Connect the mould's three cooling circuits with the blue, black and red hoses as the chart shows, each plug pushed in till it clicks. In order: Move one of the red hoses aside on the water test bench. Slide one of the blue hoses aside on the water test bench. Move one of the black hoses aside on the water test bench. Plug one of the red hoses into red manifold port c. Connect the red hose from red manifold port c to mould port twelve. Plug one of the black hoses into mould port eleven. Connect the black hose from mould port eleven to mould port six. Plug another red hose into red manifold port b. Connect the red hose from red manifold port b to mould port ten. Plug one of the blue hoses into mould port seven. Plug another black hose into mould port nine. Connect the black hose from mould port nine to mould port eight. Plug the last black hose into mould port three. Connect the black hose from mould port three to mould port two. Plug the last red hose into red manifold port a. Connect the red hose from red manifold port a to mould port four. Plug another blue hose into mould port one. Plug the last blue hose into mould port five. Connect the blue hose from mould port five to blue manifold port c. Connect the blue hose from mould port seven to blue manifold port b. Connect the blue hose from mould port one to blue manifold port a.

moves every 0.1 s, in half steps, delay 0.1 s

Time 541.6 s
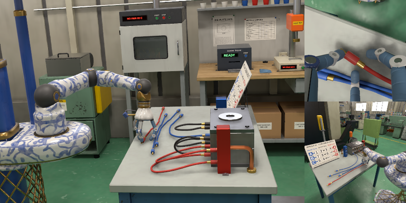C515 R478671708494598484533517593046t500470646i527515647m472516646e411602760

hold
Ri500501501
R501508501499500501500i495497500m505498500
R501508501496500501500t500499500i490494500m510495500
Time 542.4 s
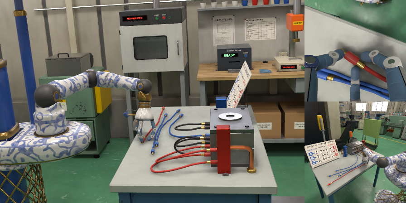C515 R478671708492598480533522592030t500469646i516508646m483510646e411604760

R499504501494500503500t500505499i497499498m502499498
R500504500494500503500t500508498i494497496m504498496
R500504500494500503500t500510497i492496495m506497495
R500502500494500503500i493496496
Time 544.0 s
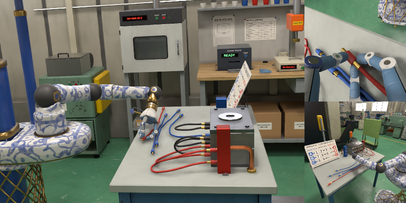C515 R478670710475565428522576561016t500477644i511505644m488505644e414621757

R501500504471500510500e525508485
R503498503476500509500t500501500i492499497e522506485
R501498501481500506500m507499497
R501498501486500505500t500501500i494498498m506498498e515504489
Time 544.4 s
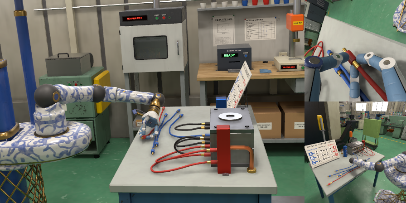C515 R479669710470547417515588544014t500479644i511504644m488505644e418623754

hold
hold
R499500499
Ri494499497
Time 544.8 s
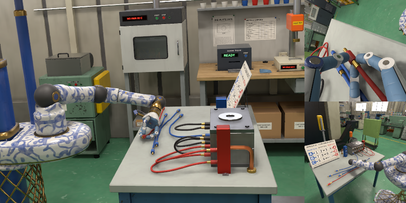C515 R479669710470543415514590540014t500479644i511504644m488505644e419623753

hold
hold
R500496500t500503499i491497496m508497496e501492501
R500494500t500509496i484493490m516493490e504486502
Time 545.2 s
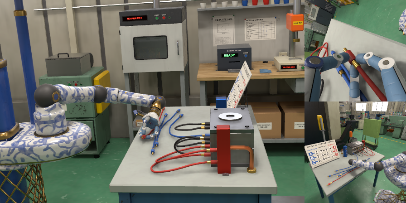C515 R479669710470543415514590540013t500480644i510504644m488505644e419622753

R500492500t500512494i481491487m519491487e504484502
R499490499i481492487m520491487e506486503
R499486499e501488504
R500480500t500509496i481493487
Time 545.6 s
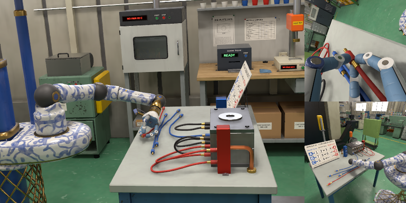C515 R479667710470543415514590540010t500482643i510502643m489504643e419619754

R500476500
R500470497499500501500m519492488
R496464484
R492462464
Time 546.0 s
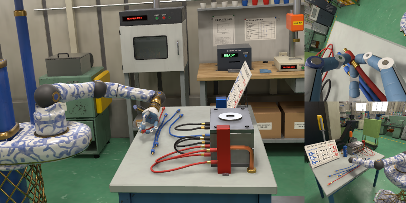C515 R478660709470542415514591540010t500482643i510502643m489504643e418615755

R485464443500498500500
R482466424501494499500i480493487e469480520
R480468416506484497500e454478526
R481466414509474498500i480494487e445466529
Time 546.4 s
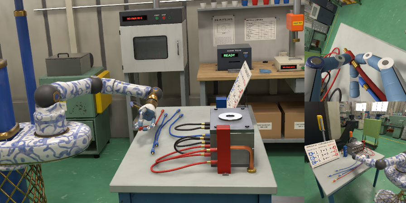C515 R475653693475545414512589543010t500482643i509503643m489504643e412610759

R484464420511468498500t500508496e446458527
R489466429513464499500m520492487
R494466432513462499500
R496466433513462499500
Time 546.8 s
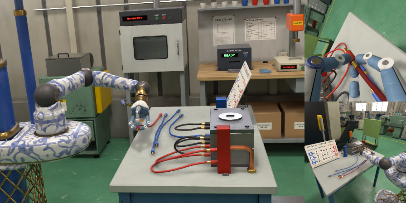C515 R473646677497554416501584554010t500483643i509503643m489504643e402598763

R494464432514464501500e480418494
R496464430513464502500
R497464432513462502500
R497466432513462502500
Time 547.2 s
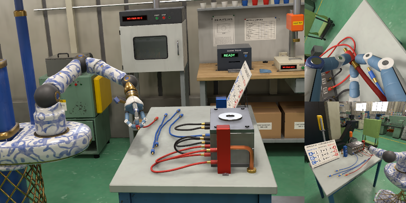C515 R474638662518562424484578560010t500483643i509503643m489504643e401576758

R496466428511464503500
R497466429510464505500m520493487
R502466431508462503500
R506470432508462503500i480494487
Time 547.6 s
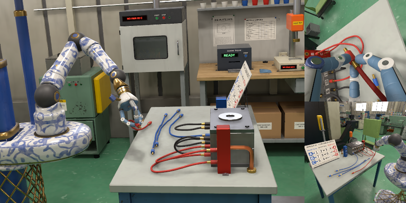C515 R474631647536569437465572559010t500483643i509503643m489504643e402546737

R520476436507462505500
R535482441506462503500m521493487
R546486450504464502500
R550490457503466500500t500507497
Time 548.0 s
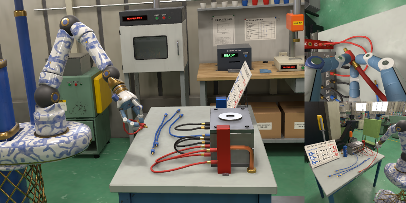C515 R481627635549573452447569550010t500483642i509503643m489505644e403529705

R545490464500470500500
R538490470500476500500
R534492475503480500500
R534494475503480500500m521492486
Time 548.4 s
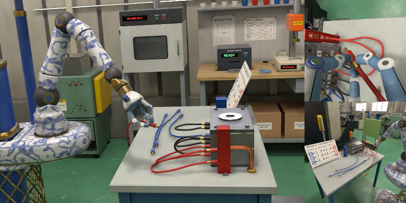C515 R490626628556573462438568539010t500483642i509504643m489505644e403526685

R539494472500478497500
R549496468499474493500i479494486e502510411
R557498467498474489500e507516410
R569504472495472480500e524526423
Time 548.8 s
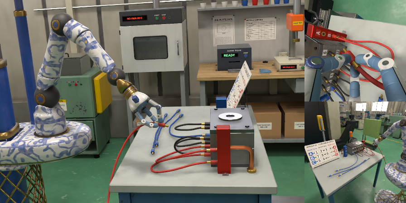C515 R500624622565570471435572527010t500483642i509503643m489505644e404528668

R576510473494474473500e543534447
R579516482494476470500
R579520482494478470500
R574530483496480472500
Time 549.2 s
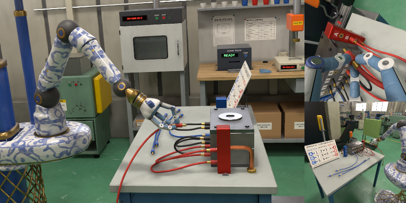C515 R518626617582553481448585511010t500483642i509503643m489505644e415536658

R570540487495482474500
R560546491498490483500m522492485
R546548493500496492500
R533540497e543540499
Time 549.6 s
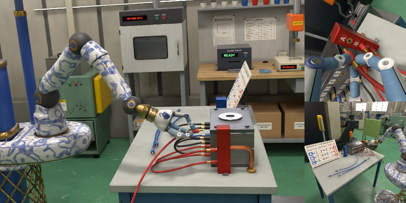C515 R531635615590542488458591505010t500483642i509503643m489505643e426548650

R524532497i478495486m521492486
R514518501
Rt500506498
hold
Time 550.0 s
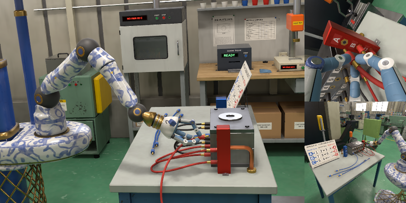C515 R534639615590542488459591505010t500483643i510503643m490505643e431552651

hold
hold
Rt500506497
hold
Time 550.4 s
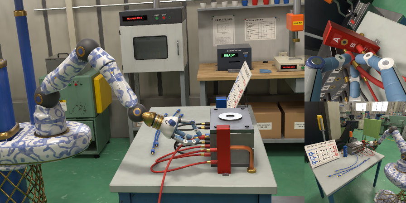C515 R534639615590542488459591506010t500483643i510503644m490505643e431552651

hold
hold
Ri477496485
hold
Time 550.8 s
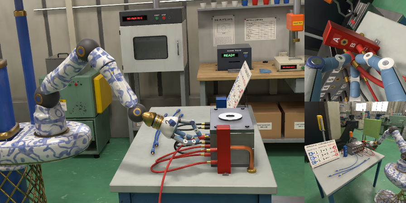C515 R534639615590542488459591506010t500483643i510503644m490506643e431552651

hold
hold
hold
Rt500505498m521491485
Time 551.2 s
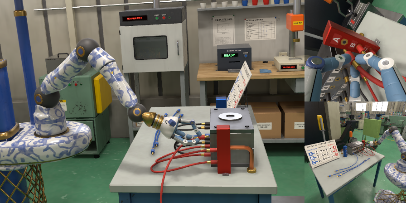C515 R534639615590542488459591506010t500483643i510503644m490506643e431552651

hold
hold
hold
hold
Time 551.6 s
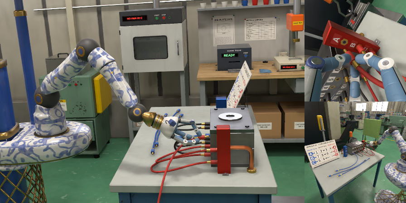C515 R534639615590542488459591506010t500483643i510503644m490505643e431552651

Ri476496485
hold
hold
hold
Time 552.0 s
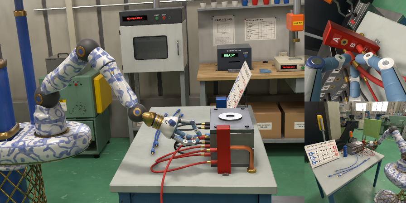C515 R534639615590542488459591506010t500483643i510503644m490505643e431552651

hold
hold
hold
Ri476496484
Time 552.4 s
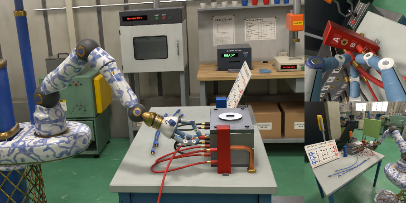C515 R534639615590542488459591506010t500483643i510503644m490505643e431552651

hold
R503500500500502503500
R506498500501504504500
R508496500501506504500t500505498m521491485
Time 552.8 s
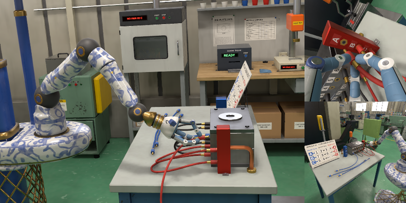C515 R535639615589543487457590506010t500483643i510503644m490505643e431552651

R510498499501506507500
R513498499501508510500
R516498499500510511500
R514496501501510510500i475496484e512498525
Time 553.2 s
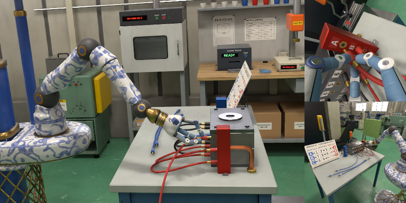C515 R537639614585549482452587509010t500483643i510503644m490505643e432552654

R511496500501508510500e510500523
R510496499501508507500
R508498500500506506500
R507498499
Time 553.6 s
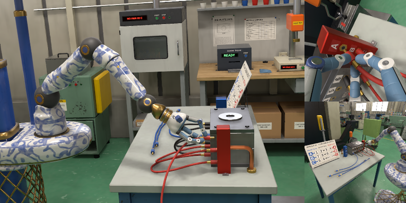C515 R540639614582554479448584513010t500483643i509504644m490505643e434552657

R509498498
R510498499
R510500499t500504498i475497483
R510500499
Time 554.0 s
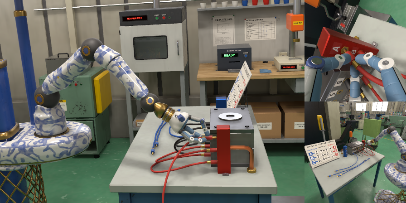C515 R542639614581554478448584513010t500483643i509504644m490505643e435553657

R511500498
R510498499m520491487
Ri476496484
Ri476496484
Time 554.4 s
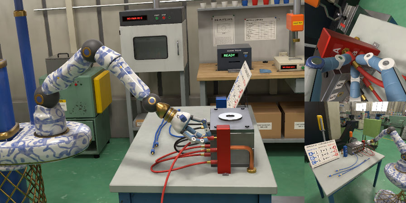C515 R543639614581554478447584513010t500483642i509504643m490506643e435554656

hold
Ri475496484
hold
hold
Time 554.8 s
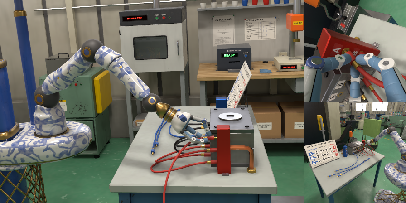C515 R543639614581554478447584513010t500483642i509504643m490506643e435554656

hold
R510498499t500506498i473494481m524488483
R514498498i472494480m524488482
R514500498
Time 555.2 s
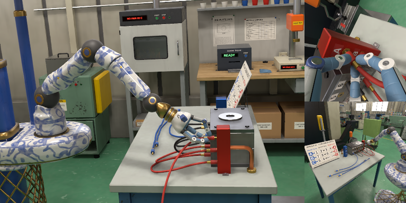C515 R544639613581554478447584513009t500484643i509504643m490506643e435555656

R516498499m523489484
R518500499
R520500498i473494481
R523500498t500510494i479488484m521486485
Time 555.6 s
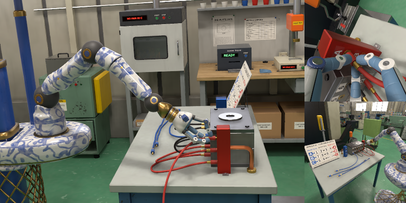C515 R545639613581554478447584513009t500485642i509506643m490508643e436556655

R526500498
Rt500508495
hold
R518500499m520486486
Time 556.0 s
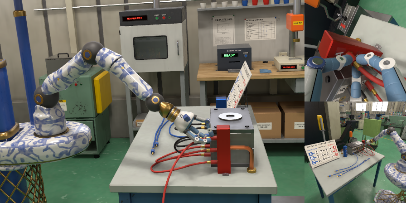C515 R546639613581555478447584513009t500486641i510505643m491508642e436557654

hold
hold
hold
hold
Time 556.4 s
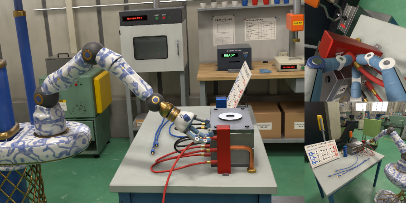C515 R546639613581555478447584513009t500486641i510505643m491508642e436557654

hold
hold
hold
hold
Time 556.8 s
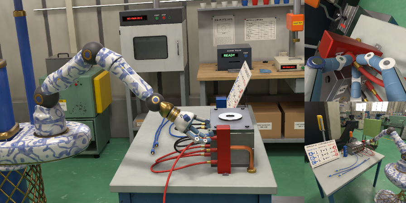C515 R546639613581555478447584513009t500486641i510505643m491508642e436557654

hold
hold
hold
hold
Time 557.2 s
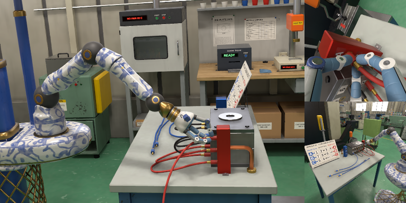C515 R546639613581555478447584513009t500486641i510505643m491508642e436557654

hold
hold
hold
hold
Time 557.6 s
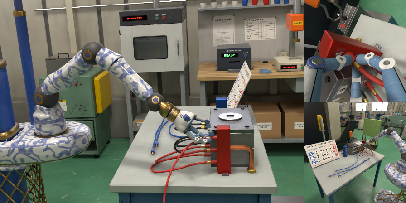C515 R546639613581555478447584513009t500486641i510505643m491508642e436557654

hold
hold
hold
hold
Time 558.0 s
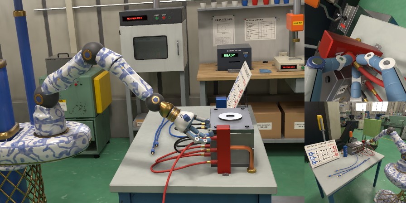C515 R546639613581555478447584513009t500486641i510505643m491508642e436557654

hold
hold
hold
hold
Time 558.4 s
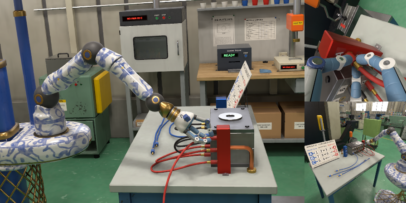C515 R546639613581555478447584513009t500486641i510505643m491508642e436557654

hold
hold
hold
hold
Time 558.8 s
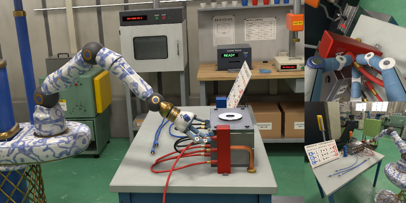C515 R546639613581555478447584513009t500486641i510505643m491508642e436557654

hold
hold
R508500500t500507497i481490488m517488489
R501500501t500503499i491495496m508495496
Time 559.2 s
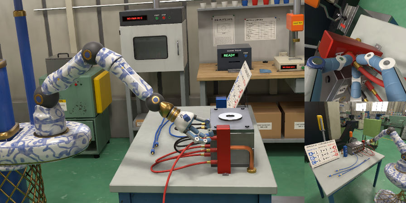C515 R546639613581555478447584513009t500486641i510504643m490508643e436556655

R501500501t500501500i499500500m501500500
Rt500501499
hold
R501498501i498499499
R494482503
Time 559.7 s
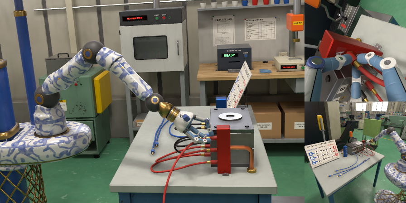C515 R546638613581554478447584513012t500485641i512505644m490509643e436556655

R481462503501500501500t500498500i500500499m499500499
R456450505506504500500t500489502i508506499m490504500
R435456506513512502500t500480504i518512501m481509502
R433468507525522504500t500480504i519512502m480509503
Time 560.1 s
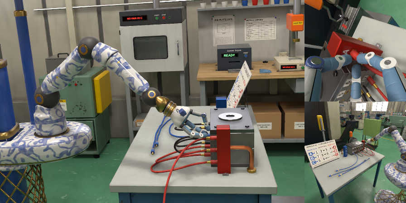C515 R539630614581555478448584517021t500480642i515508644m485510643e428546657

R436476507537534504500t500487503i514509502
R439480504541540506500t500494502
R442482507541540506500i504502501m497502501
R443484506539542504500m498501501
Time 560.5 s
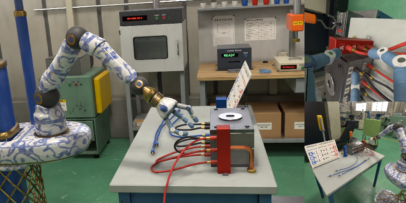C515 R525625615573563474454573550057t500463646i531518646m469518646e416538657

R445486505539542504500
R447488505542538505500
R449490501545536502500
R450492499547534501500
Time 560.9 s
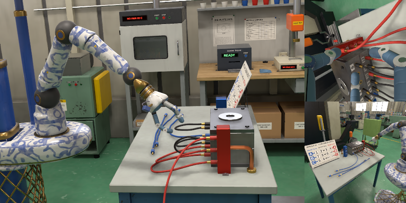C515 R513622616564573474473552581059t500463646i533518646m467519647e406533655

R452498501548534502500e459494470
R452500498549532504500e464496473
R452500498549532504500e464498473
R452500498548532505500
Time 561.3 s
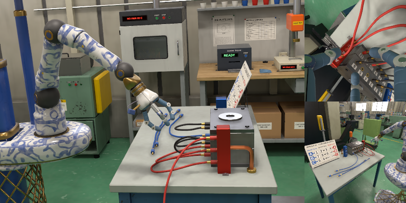C515 R502622616558581486496520598059t500463646i533518646m467519647e398532649

R452498498546534506500
R453498497546534509500
R453500497545534510500
R452502498546536512500
